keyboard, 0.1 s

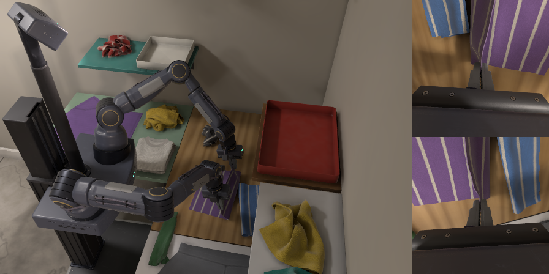R 36 1333 947, 19 98 -5, 94 -20 -27, 2. L 102 1339 1174, 19 98 -5, -94 20 27, 2. Base. Camera 2154, -1 70 72, 100 2 0

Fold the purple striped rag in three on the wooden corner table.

R> a5 f5 w2 k1 l2 z2 L> a4 f4 w1 k1 l2 z2
